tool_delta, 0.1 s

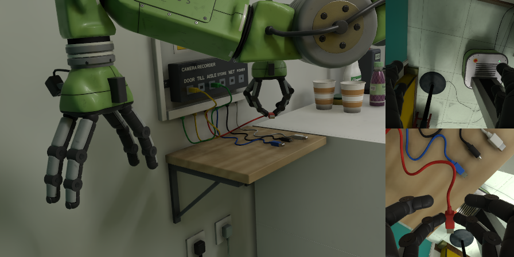R 198 237 1114, 0 100 0, 100 0 -4, 38, tips 18 -27 131, 18 27 131, -18 12 144, -18 -13 145. L -131 186 526, 0 100 0, 56 0 83, 126, tips 18 74 147, 18 -74 147, -18 -74 147, -18 74 147. Base. Camera 353, -2 24 97, 100 7 0

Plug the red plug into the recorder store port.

R510498464500500557499t500500499i500500500m500483493r500517493 L500500500
